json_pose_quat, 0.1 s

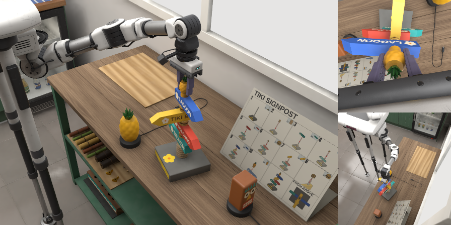R 559 -546 353, 0 -1 -100, -1 100 -1, 36. Base. Camera -100 -1319 1035, 48 63 -61, 80 -60 1
{"arm": {"position": [0.559, -0.546, 0.353], "rotation": [0.001, 0.007, -1.000, 0.003], "gripper": 0.036}, "base": [0.000, 0.000, 0.000]}

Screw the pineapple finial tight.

{"arm": {"position": [0.560, -0.544, 0.353], "rotation": [0.000, 0.001, -1.000, 0.003], "gripper": 0.066}}
